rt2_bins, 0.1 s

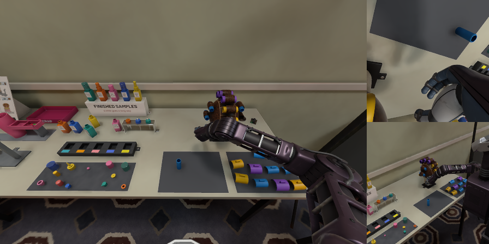R 572 -100 900, 94 -5 -33, -22 64 -73, 26, tips 12 20 104, 20 58 105, 5 59 105, -8 34 54, -18 32 48. Base. Head 0 42. Camera 135 -3 1337, 74 0 -67, -1 -100 0

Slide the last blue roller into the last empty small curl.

0 123 132 126 134 140 124 172 128 128 128 128 128 128 128 128 128 128 128 128 128 128 128 128 128 128 128 128
